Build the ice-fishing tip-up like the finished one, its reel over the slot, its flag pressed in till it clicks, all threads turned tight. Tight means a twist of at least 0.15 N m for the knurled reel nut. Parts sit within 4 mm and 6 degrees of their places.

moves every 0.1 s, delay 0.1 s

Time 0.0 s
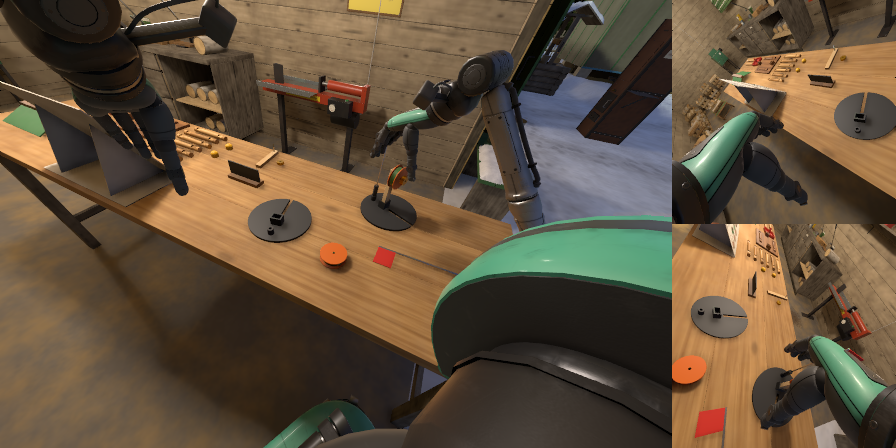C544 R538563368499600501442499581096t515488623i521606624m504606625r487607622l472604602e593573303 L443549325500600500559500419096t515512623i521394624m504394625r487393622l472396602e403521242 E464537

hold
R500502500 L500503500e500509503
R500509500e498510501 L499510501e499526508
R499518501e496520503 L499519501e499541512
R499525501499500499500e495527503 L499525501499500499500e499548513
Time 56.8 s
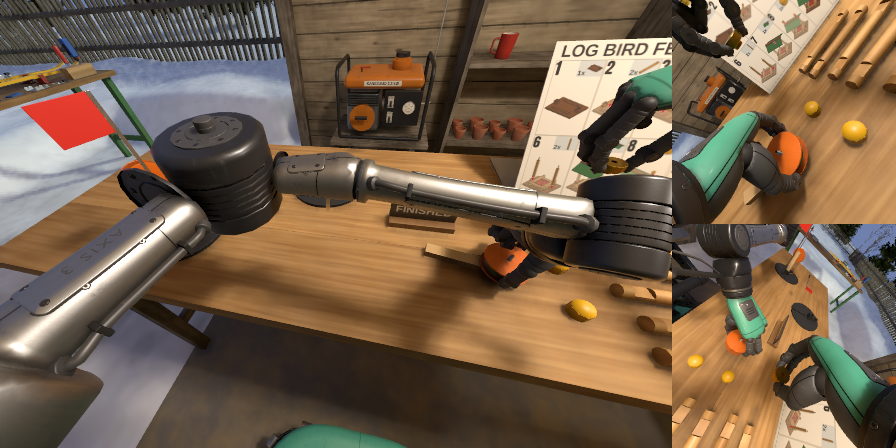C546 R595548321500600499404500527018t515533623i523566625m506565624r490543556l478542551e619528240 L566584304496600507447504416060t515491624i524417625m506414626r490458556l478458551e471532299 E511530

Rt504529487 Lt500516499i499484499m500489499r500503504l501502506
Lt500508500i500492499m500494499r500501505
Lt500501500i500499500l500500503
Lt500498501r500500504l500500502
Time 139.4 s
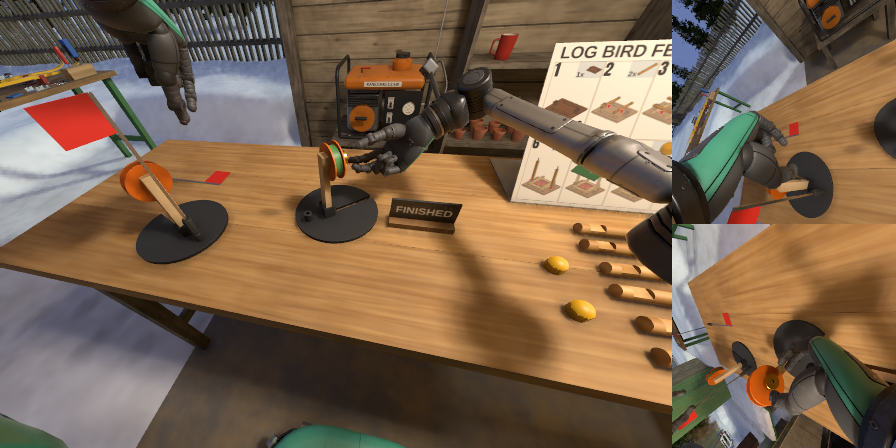C546 R508557353408499460482590540040t515519625i523574626m507574625r490540566l479539560e578538279 L438529344485599497519500402019t515477625i515430625m506457574r490460566l479461560e388508270 E511530

L447502531501510507500
L447507531500510508500
L448511531500509508500
L449515531501509509500
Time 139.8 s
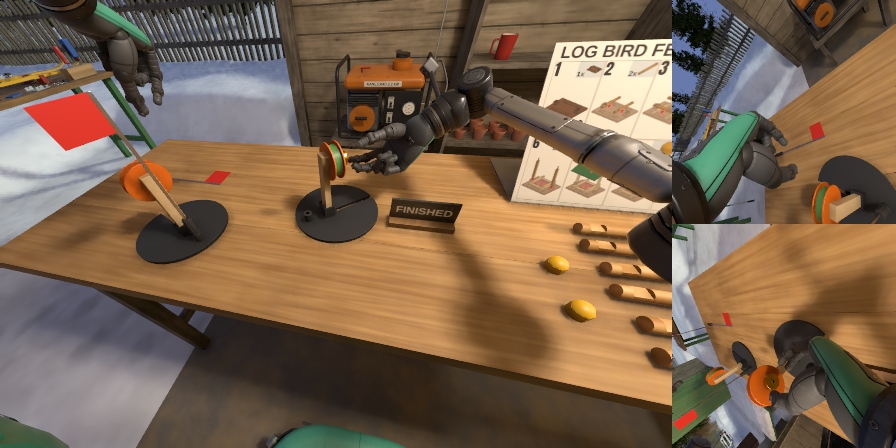C546 R508557353408499460482590540040t515519625i523574626m507574625r490540566l479539560e578538279 L414531357474597499504500400019t515477625i515430625m506457574r490460566l479461560e384514267 E511530

L451519531502508509500e497507498
L452523530502507509500e498506499
L453526529502507510500e499508501
L454531528502507510500e500509504
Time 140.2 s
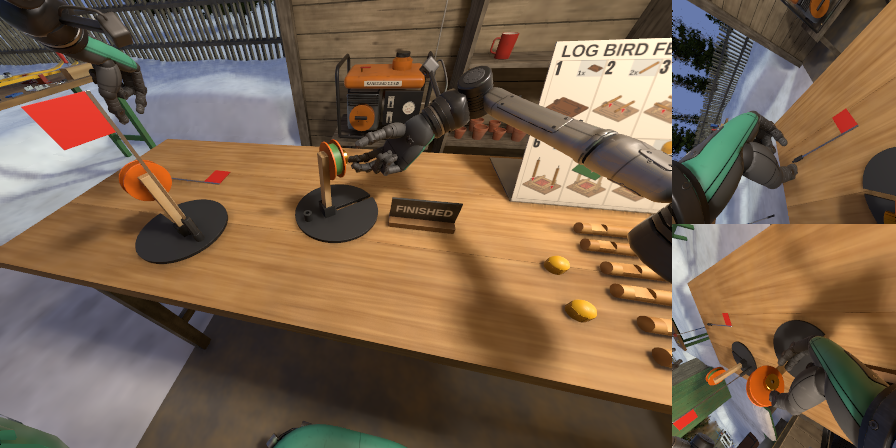C546 R508557353408499460482590540040t515519625i523574626m507574625r490540566l479539560e578538279 L392540370462593503493501400019t515477625i515430625m506457574r490460566l479461560e383518267 E511530

L457535527502506510500e501509504
L460538526503505510500e503507508
L463542525503505511500
L465546523503505511500
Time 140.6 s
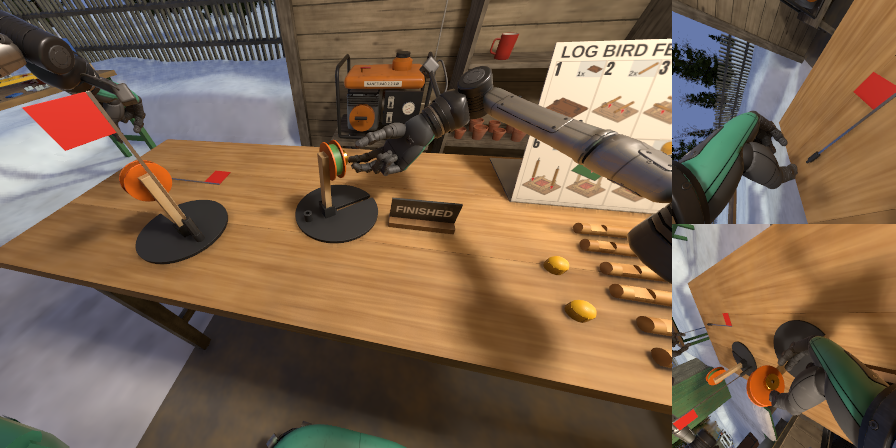C546 R508557353408499460482590540040t515519625i523574626m507574625r490540566l479539560e578538279 L373555381450586509485502401019t515477625i515430625m506457574r490460566l479461560e384521270 E511530

L469548521504504511500
L474546518504503511500
L482536513503502508500
L490523509502502505500
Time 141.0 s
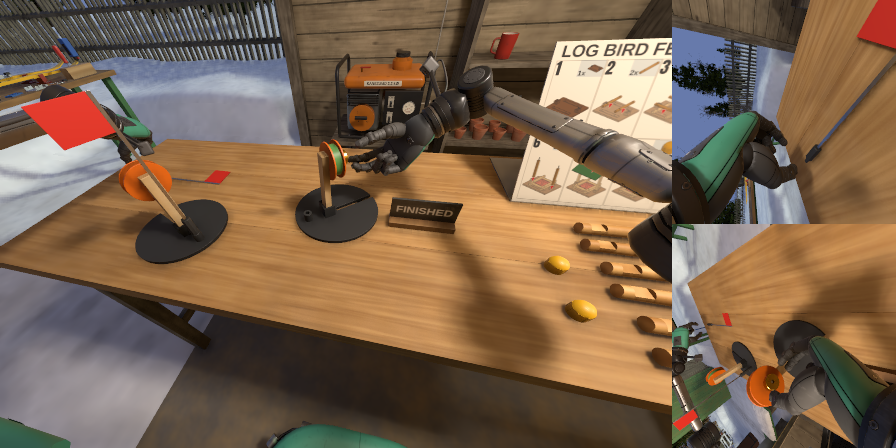C546 R508557353408499460482590540040t515519625i523574626m507574625r490540566l479539560e578538279 L359574389437577514480502402019t515477625i515430625m506457574r490460566l479461560e386526275 E511530

L497510505
L501503502
hold
hold
hold
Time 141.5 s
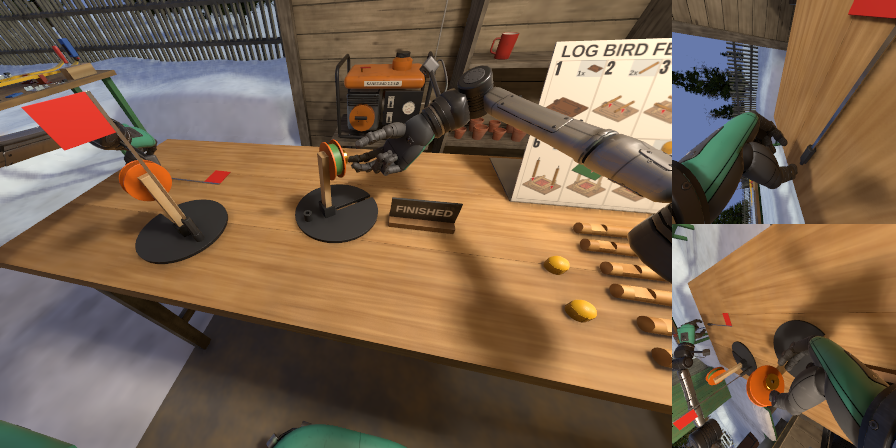C546 R508557353408499460482590540040t515519625i523574626m507574625r490540566l479539560e578538279 L357578391435574516479503402019t515477625i515430625m506457574r490460566l479461560e388528277 E511530

hold
L500502499
L500507499
L500514499
L500519499500499500500
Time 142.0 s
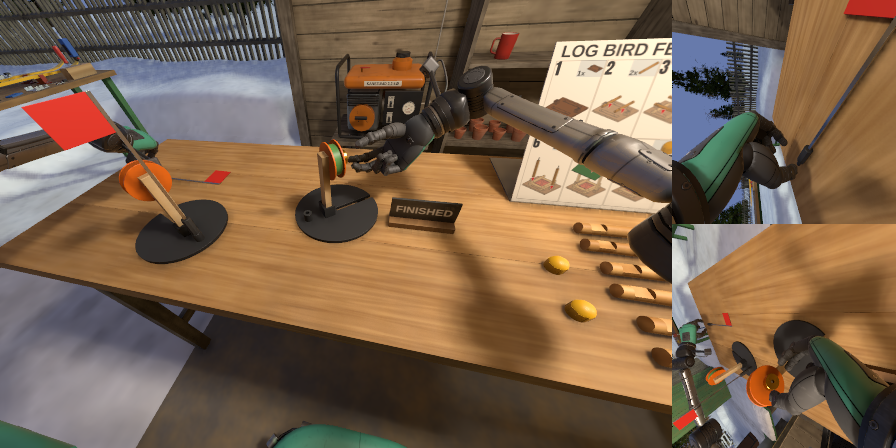C546 R508557353408499460482590540040t515519625i523574626m507574625r490540566l479539560e578538279 L357580391435575516479503402019t515477625i515430625m506457574r490460566l479461560e388529277 E511530

L500519499
L500517499e503501504
L500511500e503499502
L500505500
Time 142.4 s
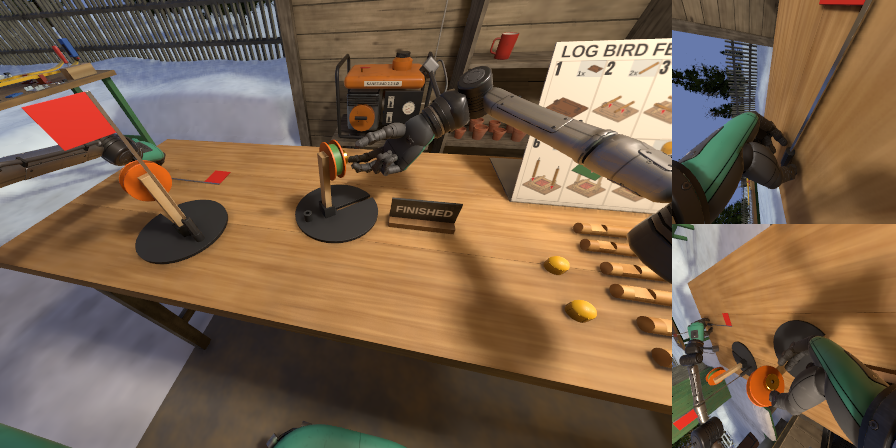C546 R508557353408499460482590540040t515519625i523574626m507574625r490540566l479539560e578538279 L357588391435574516480503402019t513477625i515430625m506457574r490460566l479461560e389531279 E511530

L500505500
Lt504499500
hold
Lt505499500
L499503500t506499500
L499501500
L499498500t507499500
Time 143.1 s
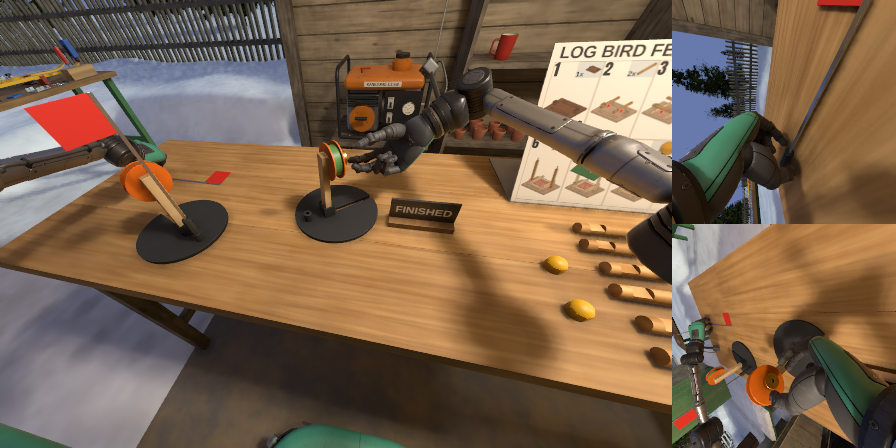C546 R508557353408499460482590540040t515519625i523574626m507574625r490540566l479539560e578539279 L357588391435574516480503402019t512477624i515430625m506457574r490460566l479461560e389531279 E511530

hold
Lt506499500
hold
Lt504499500
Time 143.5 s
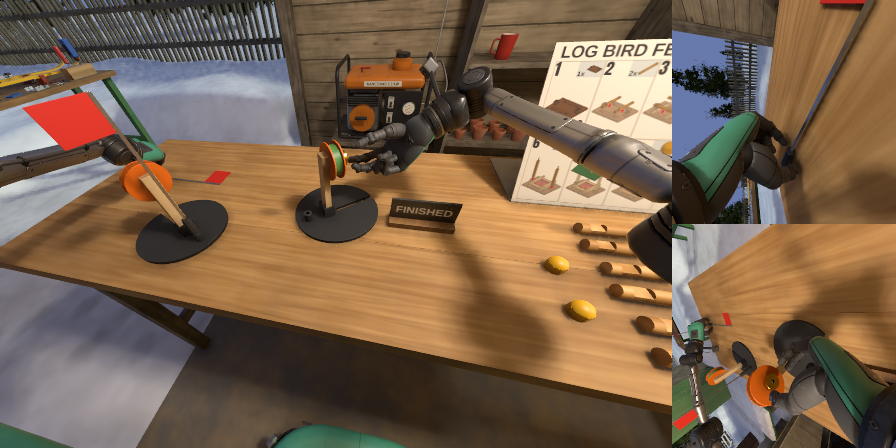C546 R508557353408499460482590540040t515519625i523574626m507574625r490540566l479539560e578538279 L356587391435574515480503402019t516477624i515430625m506457574r490460566l479461560e389530279 E511530

Lt502497500i500502500
Lt500492500i500507500
Lt499488500i500511500
Lt499488500i500511500
Lt501495499i501506499r500500499l500500499
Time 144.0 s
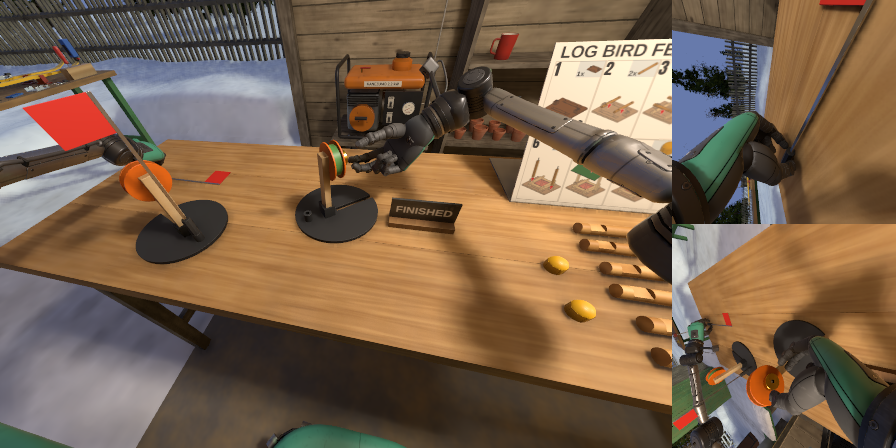C546 R508557353408499460482590540040t515519625i523574626m507574625r490540566l479539560e578538279 L357588391435575515480503402007t515469624i515438625m506457574r490460566l479461560e389530279 E511530

Lt502487495i502513495m500500497r500500497l500500497
Lt502487495l501500497
Lt501489497i501509497m500500497r500500497
Lt501490497m500500497r500500497l501499498
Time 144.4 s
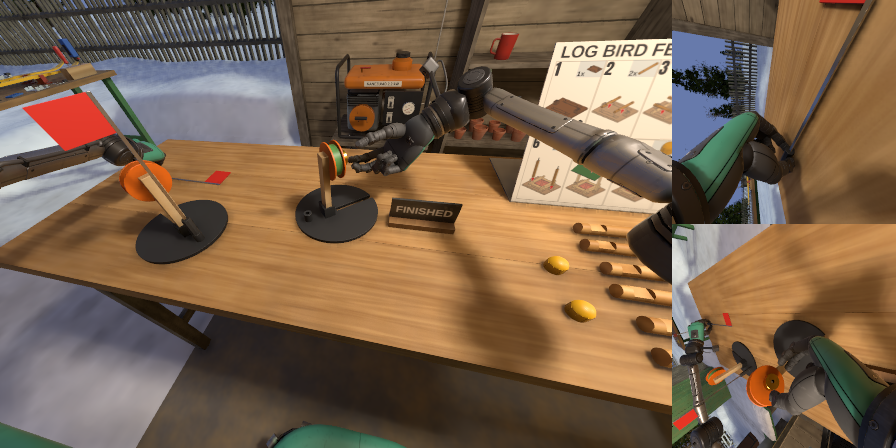C546 R508557353408499460482590540040t515519625i523574626m507574625r490540566l479539560e578538279 L357588391435575515480503402003t515467624i516441625m506457571r490460563l479461557e389531279 E511530

Lm500500497r500500497l501499498
Lm500500497r500500497l500500498
L500499499m500500497r500500497l500500498
R501500497502497496500 L500497499
R502501494505494491500 L500493500m500500497r500499497l500499498
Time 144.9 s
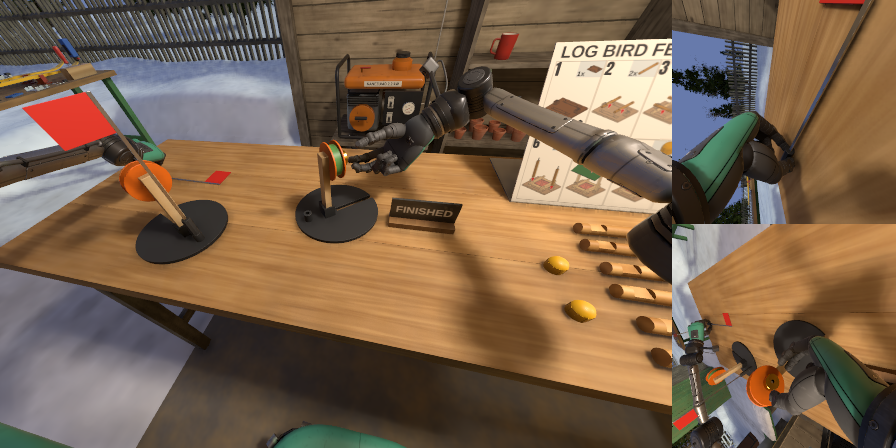C546 R508557353408500460482590540040t515519625i523574626m507574625r490540566l479539560e578538279 L357588390435575515480503402003t515467624i516441625m506456568r490460560l479460554e389530278 E511530

R502503489510489483500 L501485500
R503505483514484477500 L502476498500499499500m500500497l500499498
R504506477517481474500e506473497 L509465496500496498500
R505508474519480474500e513473492 L516456493499493498500m500499498r499499499l500499499
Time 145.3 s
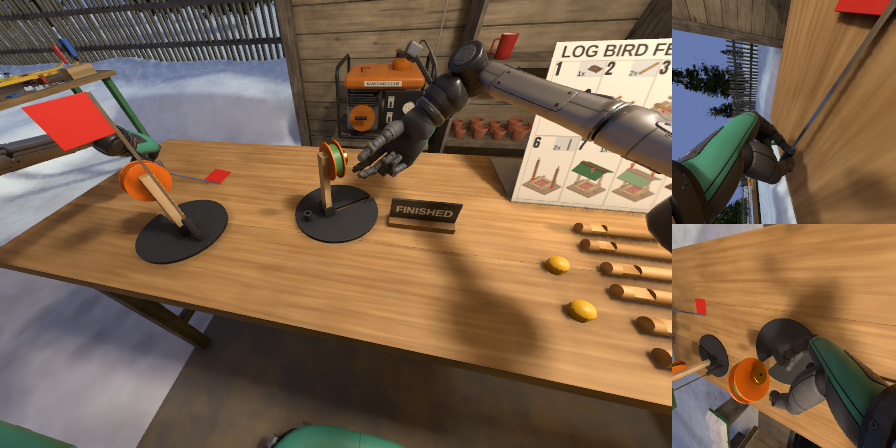C546 R510560347421531446498585553040t515519625i523574626m507574625r490540566l479539560e577532279 L357580390436575515481503402003t515467624i516441625m506456565r490459557l478459552e388529277 E511530

R506510471521481476500e519475490 L525450490499490497500t502489497i502510497
R506510470523481478500 L532448487499487495500r499499499
R506511468524480479500 L537450485499486493500t502487496i502513496r500498499
R505511467525480481500 L541452484499487492500t501484495i502516494
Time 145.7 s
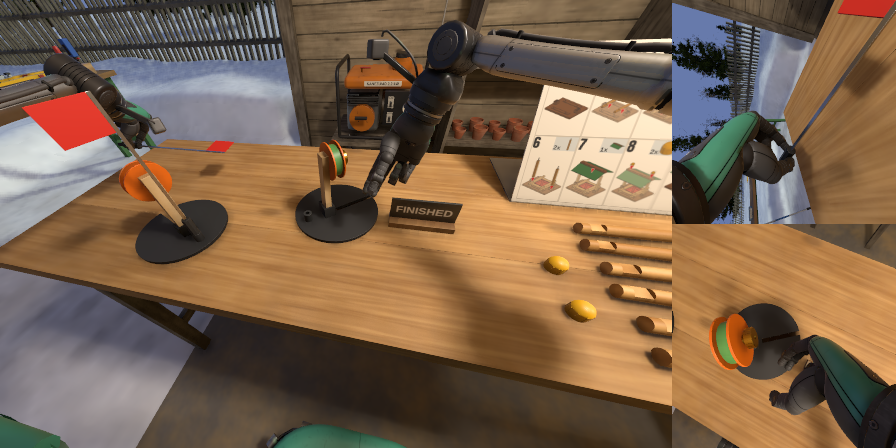C546 R513566335455571446506563578040t515519625i523574626m507574625r490540566l479539560e585522275 L369559385439579504497503400003t515466624i516440625m506455563r490458556l478458551e388523275 E511530

R504512467527481483500 L544457482498487491500t502482494i503518493e510479504
R505512468528481485500 L547461481498487490500t503480492i504520491e512479506
R505511470528481487500 L550466479499488488500t503478491i504522490e510483504
R504510473527481490500 L552471478500488487500e509486503
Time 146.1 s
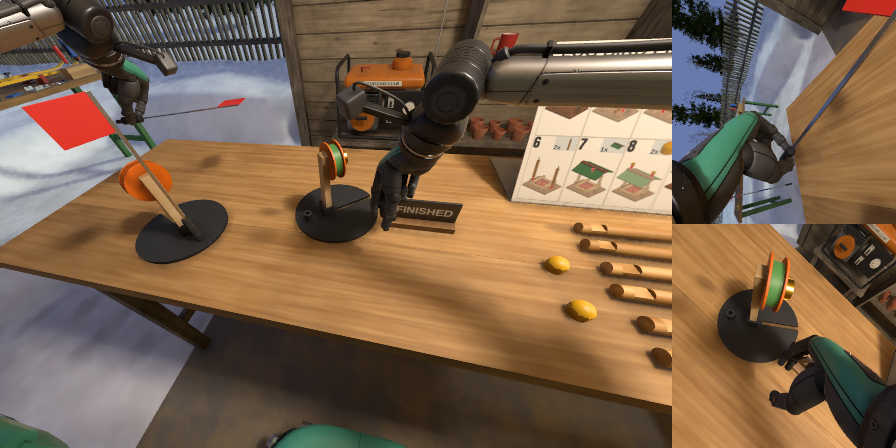C546 R517572323488596473492526596040t515519625i523574626m507574625r490540566l479539560e595515266 L388542377451587493515501401002t515466624i518441625m506455563r490457556l478458551e391515277 E511530

R501507480521485493500 L553477477501488485500e508486502
R501504488514491496500 L555481477501489484500t505479492
R501502494507496498500 L556487476501490482500
R500501498 L556494475502490481500t508480492i499522489
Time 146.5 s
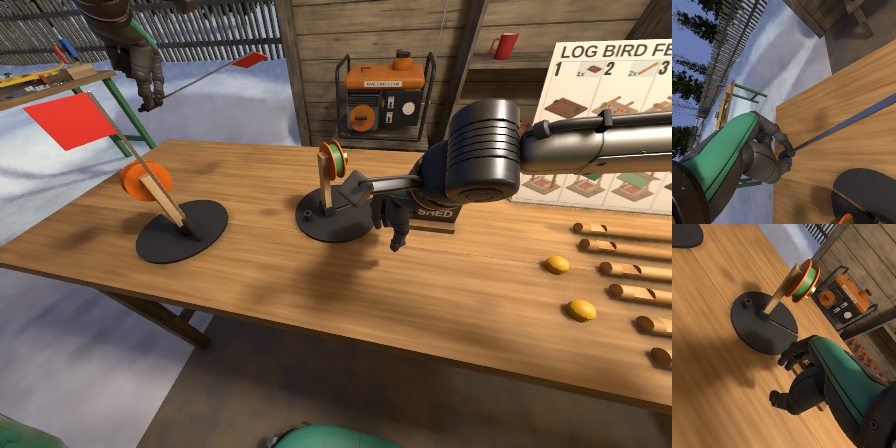C546 R518575316500600499476501597040t515519625i523574626m507574625r490540566l479539560e602513260 L412533368472595489531498405001t512464623i521441625m506455563r490457556l478458551e394509277 E511530

L556501475503490480500e498499497
L556506475504491478500t509479492e494502494
L555512475506492476500e491506493
L553519475507492475500
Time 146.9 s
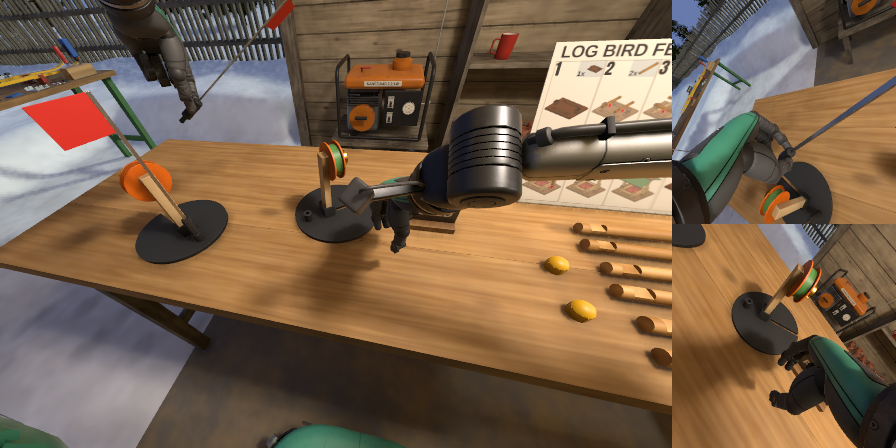C546 R518575316500600500476500597040t515519625i523574626m507574625r490540566l479539560e602513259 L436533357502600494542494410002t513465623i519441625m506455563r490457556l478458551e393509276 E511530

L550526475507493474500t509478491i501522490
L548533476508494474500
L545539478509495473500i503521491
L541544480510495472500t501477491i504520492
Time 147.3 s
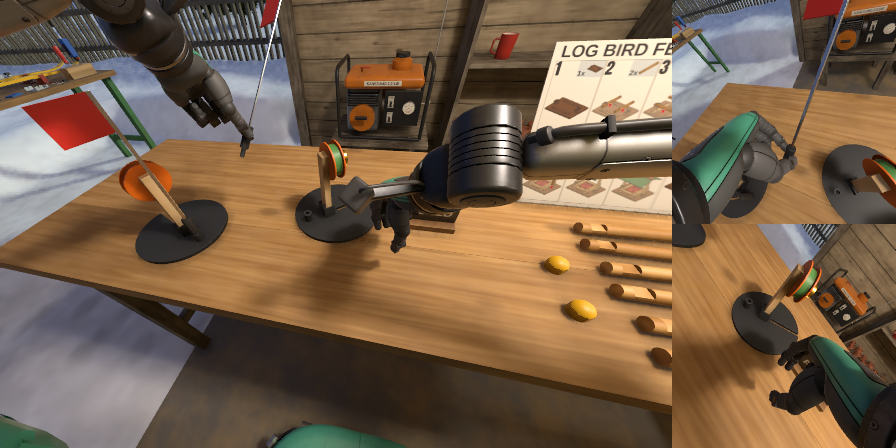C546 R518575316500600500476500597040t515519625i523574626m507574625r490540566l479539560e602513260 L459545348537593508548489413002t521466624i516442624m506455563r490457556l478458551e387516272 E511530

L536548482510496472500
L531548483509497473500t499478491i498523489
L523538487507498479500
L515525491505499486500i502523490
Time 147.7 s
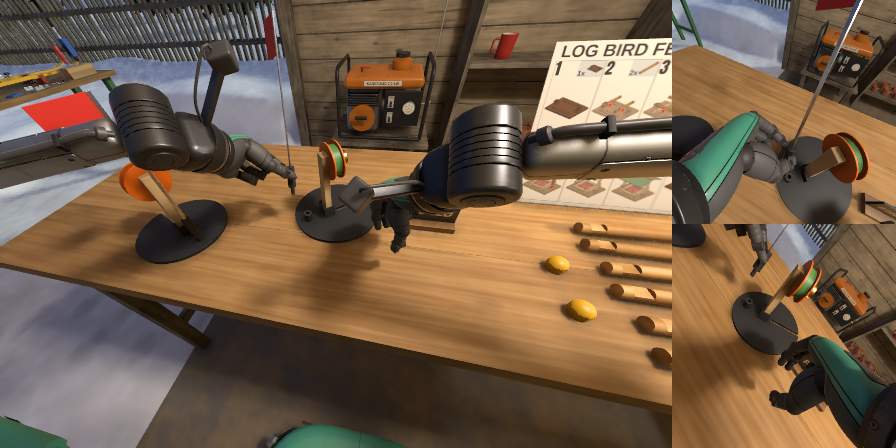C546 R518575316501600500476500597040t515519625i523574626m507574625r490540566l479539560e603513259 L475564341569568524548483414002t519465623i516441625m506455563r490457556l478458551e380529265 E511530

L508513495502500493500t501482493i504519492
Lt500490497i502511496m500499499
Lt500493498i498510496
Lt500492498
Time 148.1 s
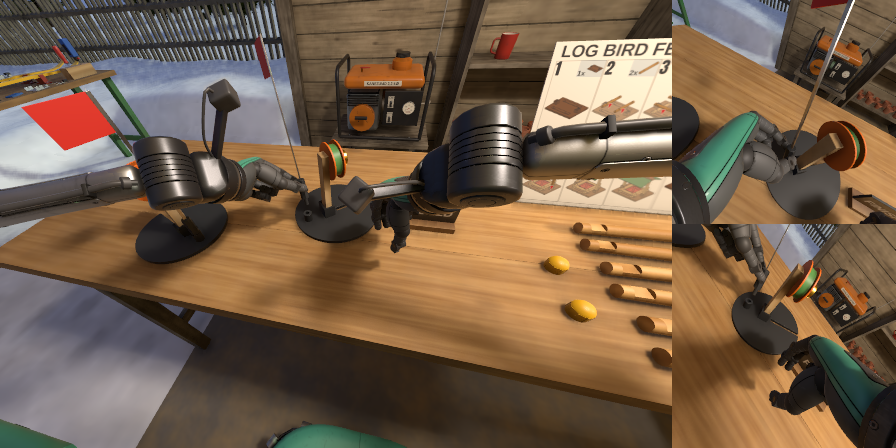C546 R518575316501600500476500597040t515519625i523574626m507574625r490540566l479539560e602513260 L477567340573564526547482413004t519466624i517440625m506454562r490457556l478458551e380530265 E511530

Li500509497
Lt499491497
hold
L500502499502500500500
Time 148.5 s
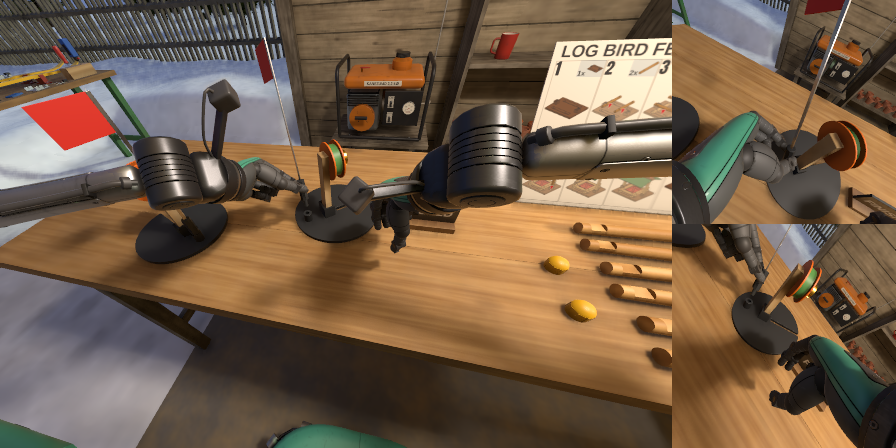C546 R518575316501600500476500597040t515519625i523574626m507574625r490540566l479539560e602513260 L477567340573564526546482413004t518466624i516441625m506454562r490457556l478458551e380530265 E511530

L500504499503500501500
L500508499505500502500e501499501
L500509498507500502500
L500507498506499502500
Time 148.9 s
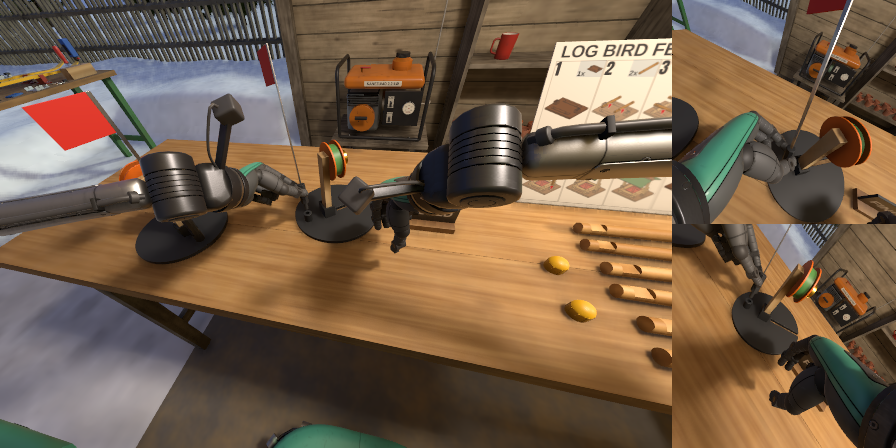C546 R518575316501600500476500597040t515519625i523574626m507574625r490540566l479539560e602513260 L477570340572563529547487412004t518466624i516440625m506454562r490457556l478458551e379531265 E511530

L500505498504499501500t498491497
L500503499502500501500
hold
hold
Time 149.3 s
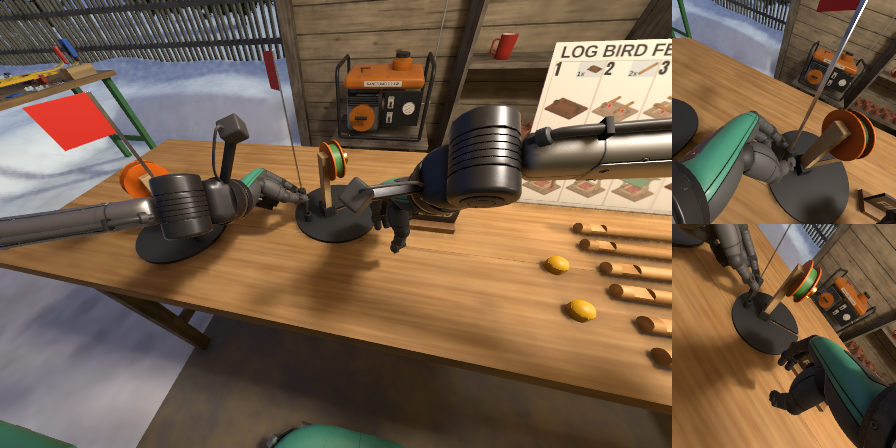C546 R518575316501600500476500597040t515519625i523574626m507574625r490540566l479539560e602513260 L477572339570563533547493412004t516466624i516440625m506454562r490457556l478458551e379531265 E511530

hold
L500499500500500499500
L500499500499499498500
L500499500497499496500
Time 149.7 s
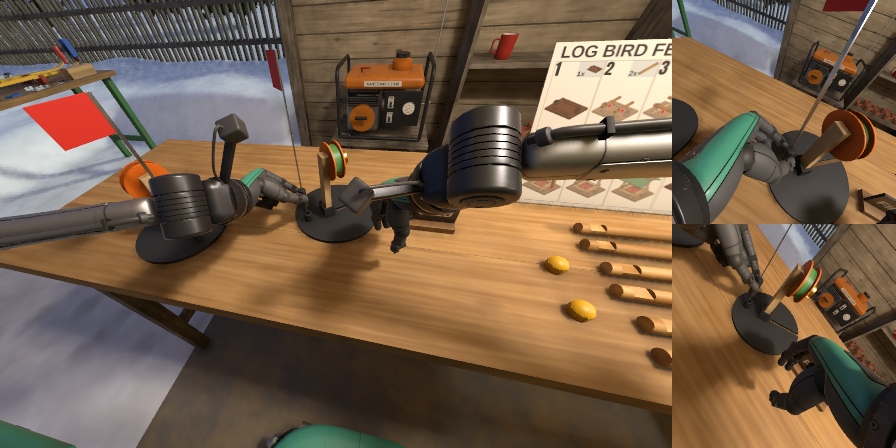C546 R518575316501600500476500597040t515519625i523574626m507574625r490540566l479539560e602513260 L477572339571563533547492412004t515466624i516440625m506454562r490457556l478458551e379532264 E511530

L500499500496499495500
L500498500497499496500
L500498500498499497500
L500499500
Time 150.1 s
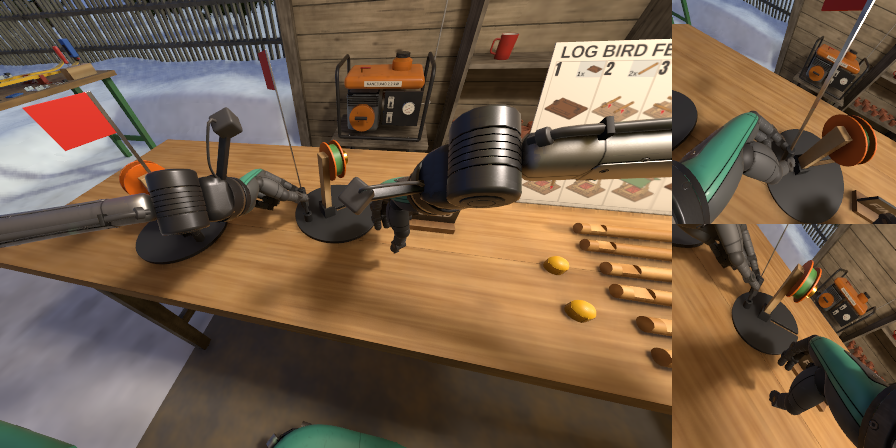C546 R518575316501600500476500597040t515519625i523574626m507574625r490540566l479539560e602513260 L477571339574560531548485414004t515466624i516440625m506454562r490457556l478458551e379532264 E511530

hold
hold
L500500500
L500501500
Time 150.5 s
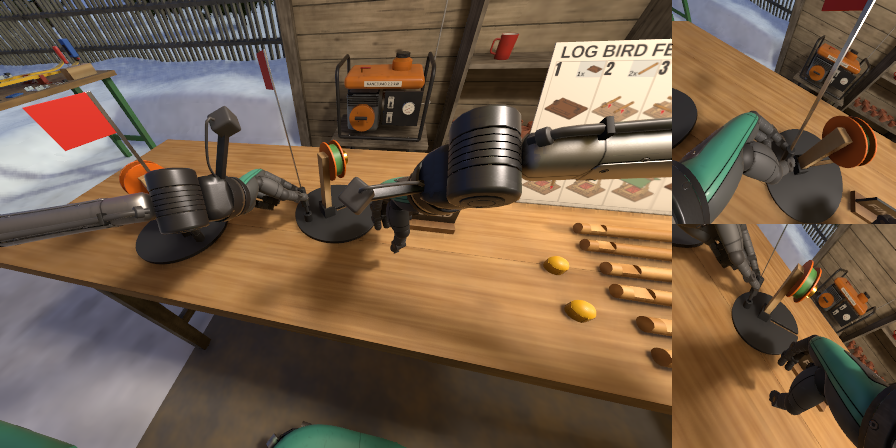C546 R518575316501600500476500597040t515519625i523574626m507574625r490540566l479539560e602513260 L477571340574559531548484414004t515466624i516440625m506454562r490457556l478458551e379532264 E511530

L500502500
L500503500
L500503501
L499503501
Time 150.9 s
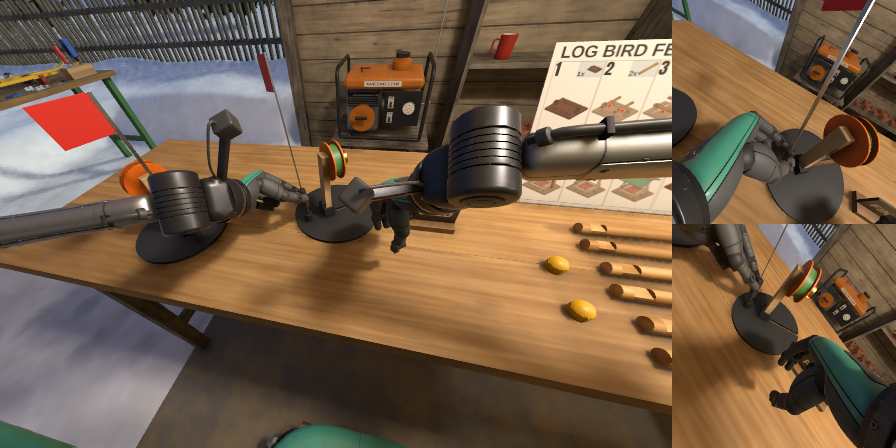C546 R518575316501600500476500597040t515519625i523574626m507574625r490540566l479539560e602513260 L477573340574559531548484414004t515466624i516440625m506454562r490457556l478458551e379532264 E511530

L499502501501500501500
L500501500503500501500
L501501498505501502500
L501502496506501503500
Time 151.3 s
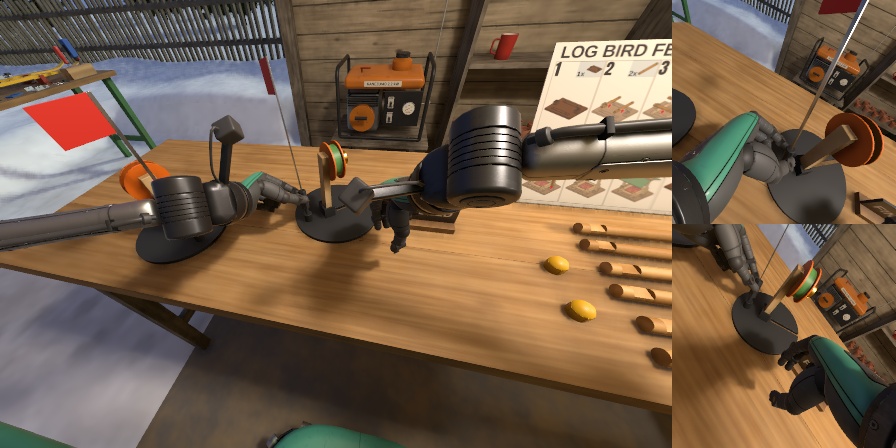C546 R518575316501600500476500597040t515519625i523574626m507574625r490540566l479539560e602513260 L477573340574559532548487413004t516466624i516440625m506454562r490457556l478458551e379532264 E511530

L502502496506500503500
L502501496506500503500
L502500497505501502500
L501500498503500501500
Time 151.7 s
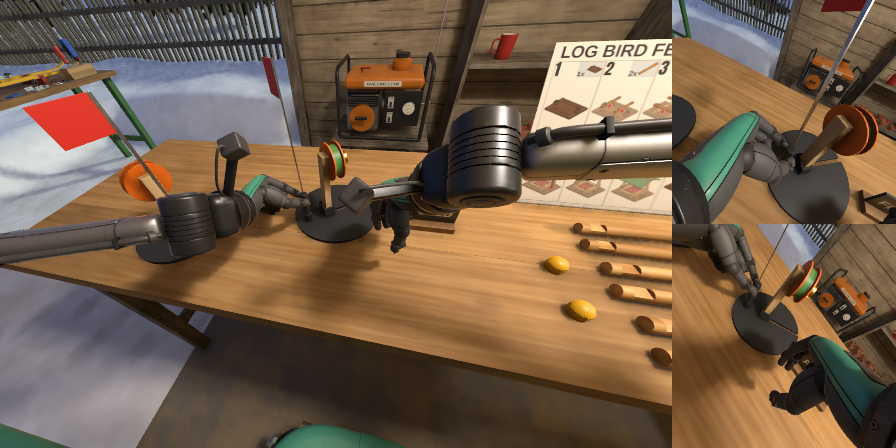C546 R518575316501600500476500597040t515519625i523574626m507574625r490540566l479539560e602513260 L478574339571559537548498412004t515466624i516440625m506454562r490457556l478458551e379533264 E511530

L500500499501500501500
Lt499492498i502510497
hold
hold
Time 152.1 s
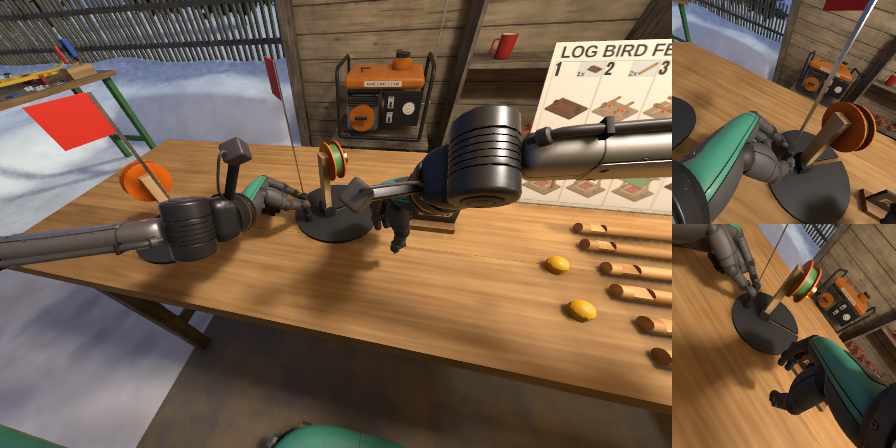C546 R518575316501600500476500597040t515519625i523574626m507574625r490540566l479539560e602513260 L478574338571560538548499412004t515467624i516441625m506454562r490457556l478458551e379533264 E511530

L500500500501500500500t501485495i502514494m500501501
L500502499502500501500t501484495i502515494
L501504499503500502500t501482494i502516493
L501505499504500502500i503516494
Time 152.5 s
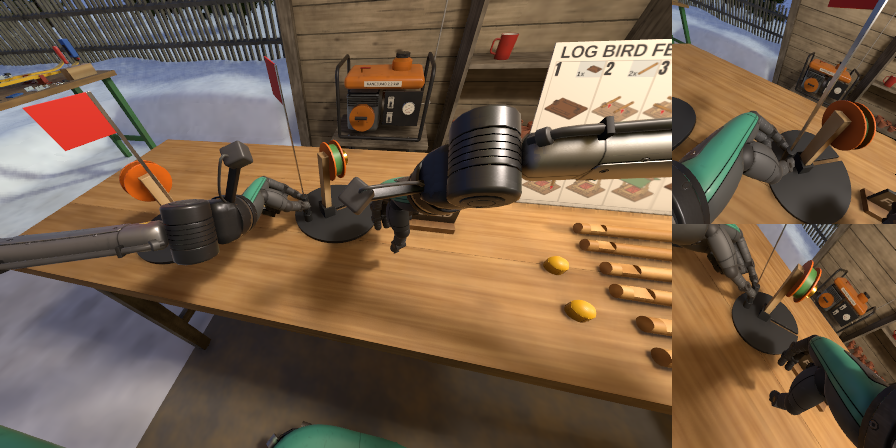C546 R518575316501600500476500597040t515519625i523574626m507574625r490540566l479539560e602513260 L478575338570560539548501412003t515467624i516441624m506455563r490457556l478458551e379534265 E511530

L501506499
L500506499501499501500
L500505499t501482493i503519492
L500505500t501478492i504523490
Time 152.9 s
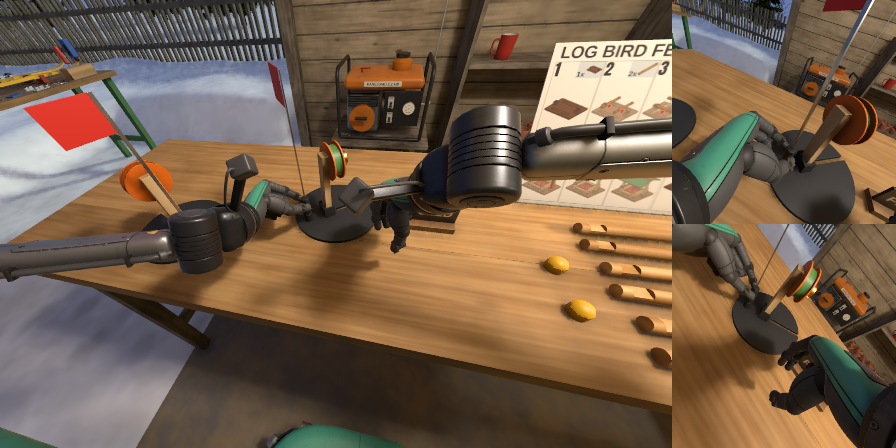C546 R518575316501600500476500597040t515519625i523574626m507574625r490540566l479539560e602513260 L478577338569559542548505413002t516466624i516441625m506455563r490457556l478458551e380534266 E511530

L500505500t501475490i505527488
L500505500t501471487i506530485
Lt502468484i507533482
Lt503465482i508535479
hold
Lt502465482i507536479
hold
L500506500
L500508500
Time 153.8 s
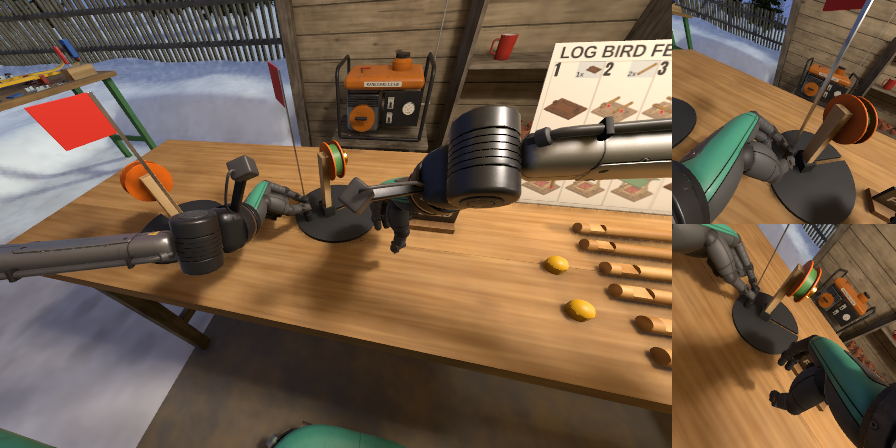C546 R518575316501600500476500597040t515519625i523574626m507574625r490540566l479539560e602513260 L478577338569559542548505413001t516465623i517441625m506455563r490457556l478458551e380535266 E511530

L500510500
L500513500
L500514500
L500515501t503465481i507535479
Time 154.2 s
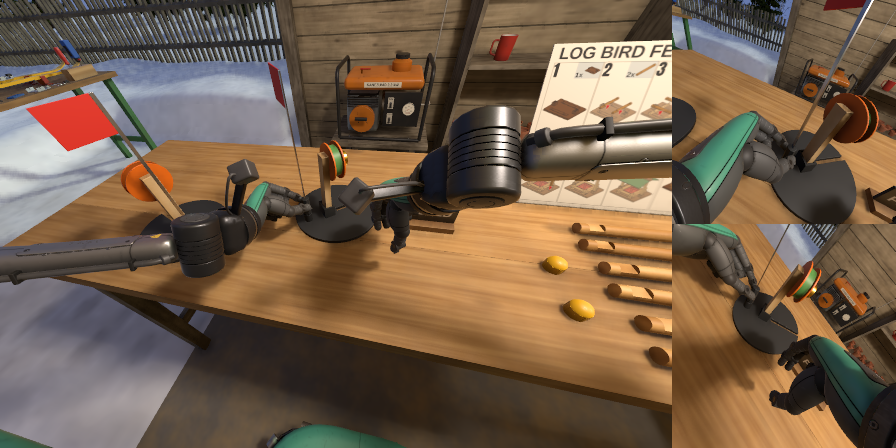C546 R518575317501600500476500597040t515519625i523574626m507574625r490540566l479539560e602513260 L478578339569559542548506413001t518464623i517441625m506455563r490457556l478458551e380535266 E511530

hold
hold
L501511501
L501507501
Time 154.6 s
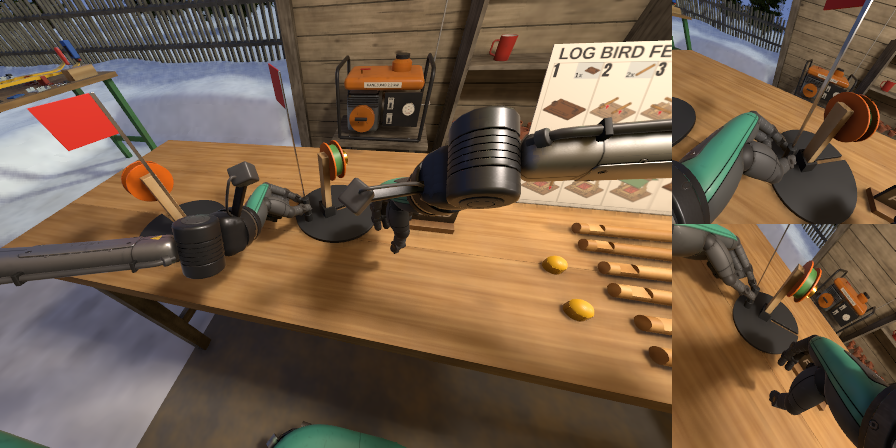C546 R518575317500600500476500597040t515519625i523574626m507574625r490540566l479539560e602513260 L478578339569558542548507413001t519464623i516441625m506455563r490457556l478458551e380535266 E511530

L501500501
L501494501
L501492500499500500500
L500490500t504467484i507533483
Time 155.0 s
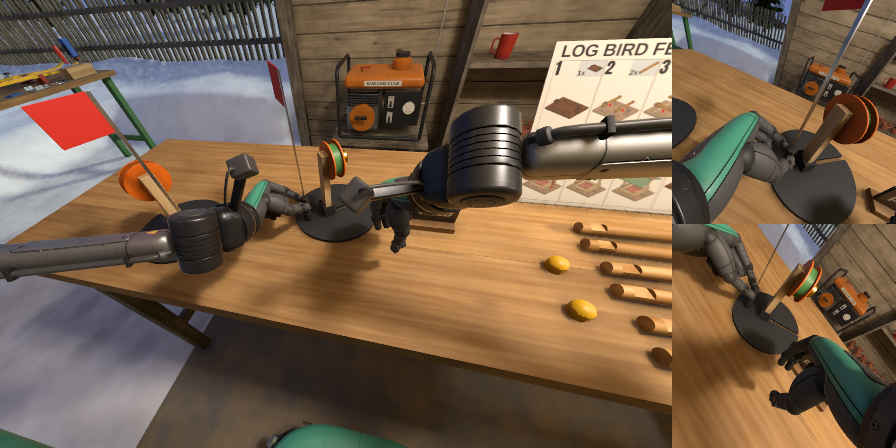C546 R518575316501600500476500597040t515519625i523574626m507574625r490540566l479539560e602513259 L478576338569560541548505413001t516464623i516441625m506455563r490457556l478458551e380534265 E511530

Lt504466483i507533482
L500497499t505465481i508535480
hold
hold
L500500500
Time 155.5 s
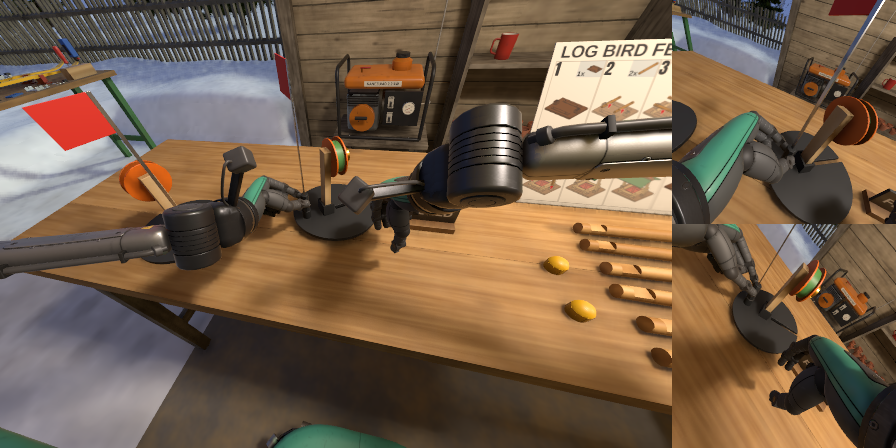C546 R518575316501600500476500597040t515519625i523574626m507574625r490540566l479539560e602513259 L478574338569560541548505413001t516464623i516441625m506455563r490457556l478458551e380534265 E511530

L500501499
L500504499
L500506500
L500505500
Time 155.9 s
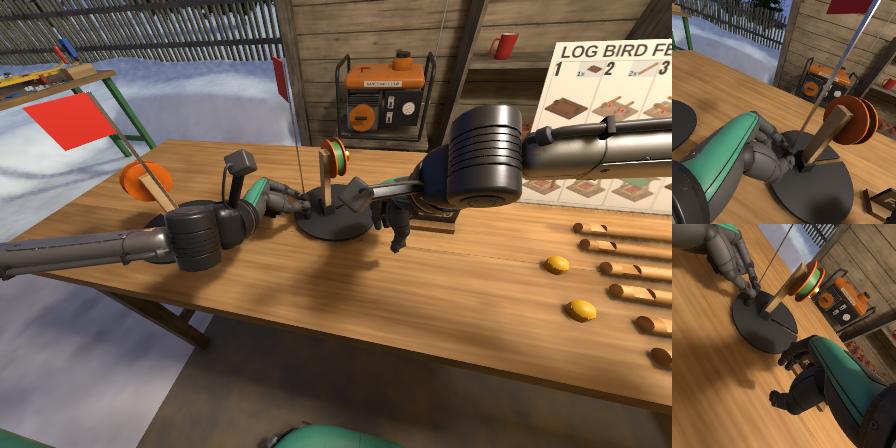C546 R518575316501600500476500597040t515519625i523574626m507574625r490540566l479539560e602513260 L478576338569560541548505413001t516464623i516441625m506455563r490457556l478458551e380534265 E511530

L500502500e500497501
L500501499
Lt505468484i507532482
Lt505469485i506531484
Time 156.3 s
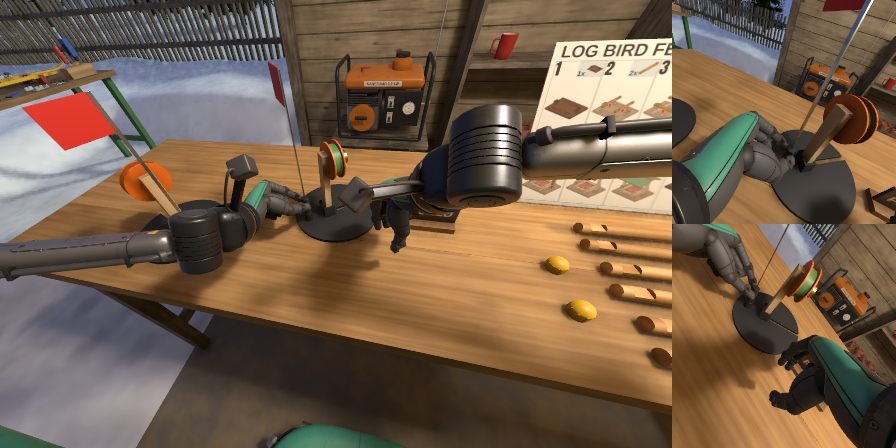C546 R518575316501600500476500597040t515519625i523574626m507574625r490540566l479539560e602513260 L478577338569559541548505413001t516464623i516441625m506455563r490457556l478458551e380534266 E511530

Lt504477490i505524489m500499499r500499499l500500499
Lt503485495i503516494
Lt501495498i501506498m500500499r500500499
Lt499500500i500499500m500501501r500501501l500500501
Lt500501500
Lt500501500i500499500
Lt500501500i500498500
Lt500506500i500495500m500500502r500500501l501500501
Lt499513500i499488500m500502504r500500503l500500501
